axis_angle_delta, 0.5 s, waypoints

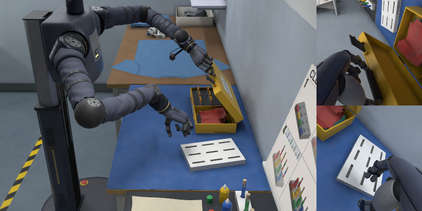R 478 -218 118, 0 0 -100, 98 20 0, 44, tips 15 18 124, 24 76 125, 6 77 125, -10 40 66, -21 39 59. L 626 159 232, 78 5 -62, -7 100 0, 44, tips 15 -6 124, 14 -85 125, 6 -45 63, -10 -43 56, -22 -42 51. Base. Camera 512 -1496 946, -8 87 -48, 100 8 -1

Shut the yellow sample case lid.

right position: 0.0 0.0 0.0; rotation: 0.66 -0.74 0.11 0.1; gripper: 4.4; thumb: 0.0 0.0 0.0; index: 0.0 0.0 0.0; middle: 0.0 0.0 0.0; ring: 0.0 0.0 0.0; little: 0.0 0.0 0.0
left position: -1.3 -0.1 -0.8; rotation: 0.47 -0.08 0.88 0.5; gripper: 2.9; thumb: 0.0 -2.2 -0.2; index: 0.2 2.1 -0.2; middle: 0.0 0.1 0.1; ring: 0.0 0.0 0.0; little: 0.0 0.0 0.0
base: 0.0 0.0 0.0
